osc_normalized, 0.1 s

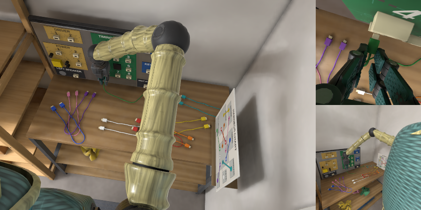R 840 -170 910, 10 -4 -99, -33 -94 0, 15. Camera 33 -214 1954, 49 -17 -85, -21 -98 8

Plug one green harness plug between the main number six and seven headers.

[0.005, -0.006, -0.007, 0.000, 0.000, 0.000, 1.00]
